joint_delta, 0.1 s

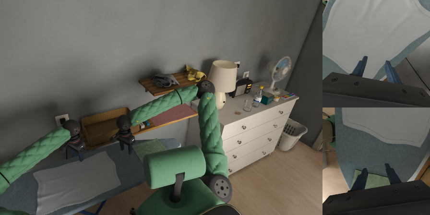R joints 127 29 -113 122 -64 72 -35, 580 -7 80, -1 -1 -100, 89 46 -1, 50. L joints 107 58 -92 120 103 -96 0, 645 258 92, 1 0 -100, 89 46 1, 50. Torso joints 505. Base. Camera -310 310 975, 72 -45 -53, -50 -86 4

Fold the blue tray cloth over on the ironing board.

R500476496492499485568500 L493544501510491495410500 B500500500
